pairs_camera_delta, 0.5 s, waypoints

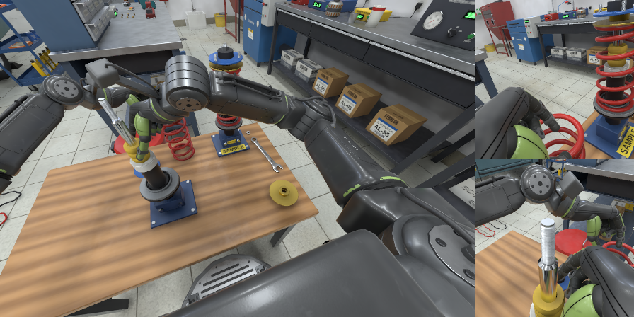R -241 -33 386, -47 77 43, -57 -64 52, 39, tips 15 10 124, 14 84 126, 6 43 72, -10 41 61, -22 40 56. L -268 -160 552, 54 44 72, -17 89 -41, 17, tips 15 -23 123, 15 -66 124, 6 -43 73, -10 -40 65, -21 -39 59. Base. Camera 1203, 0 -64 -77

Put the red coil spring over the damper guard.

R: position x=+7 y=-12 z=-4 grip=-1 thumb thumb_x=+0 thumb_y=+0 thumb_z=+0 index index_x=+0 index_y=+0 index_z=+0 middle middle_x=+0 middle_y=+1 middle_z=+2 ring ring_x=+0 ring_y=+0 ring_z=+4 little little_x=+1 little_y=-1 little_z=+3 | L: position x=+0 y=-1 z=-1 grip=+3 thumb thumb_x=+0 thumb_y=+1 thumb_z=+1 index index_x=+0 index_y=-5 index_z=+1 middle middle_x=+0 middle_y=+0 middle_z=+1 ring ring_x=+0 ring_y=+0 ring_z=+1 little little_x=+0 little_y=+1 little_z=+0 | base forward=+0 left=+0 turn_left=+0.0
